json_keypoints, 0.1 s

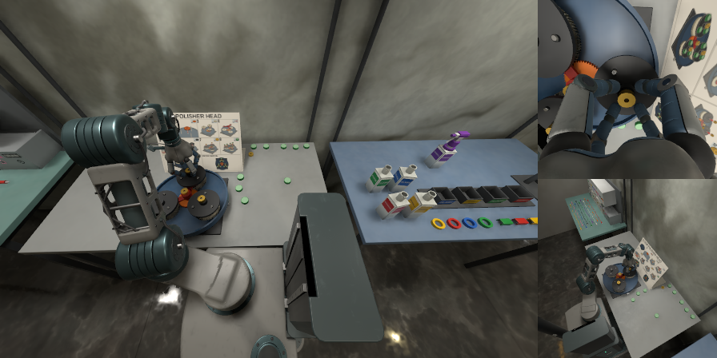R 301 -441 135, 0 0 -100, -66 -75 0, 41, tips 0 -30 157, 30 0 157, 0 30 157, -30 0 157. Base. Head -90 52. Camera -60 88 744, 0 -62 -79, -100 0 0
{"arm": {"points": [301.2, -440.8, 255.2, 320.9, -418.0, 135.1, 280.8, -463.6, 135.2], "thumb": [0.0, -29.7, 157.0], "index": [30.1, 0.0, 157.3], "middle": [0.0, 30.0, 157.2], "ring": [-30.2, 0.0, 157.4]}, "base": [0.0, 0.0, 0.000], "head": [-1.569, 0.906]}

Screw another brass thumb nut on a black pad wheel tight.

{"arm": {"points": [301.5, -441.9, 255.3, 307.3, -411.2, 135.4, 294.8, -470.8, 135.1], "thumb": [0.0, -30.0, 156.6], "index": [30.2, 0.0, 157.3], "middle": [0.0, 30.1, 157.1], "ring": [-30.0, 0.0, 157.5]}, "base": [0.0, 0.0, 0.001], "head": [-1.567, 0.906]}
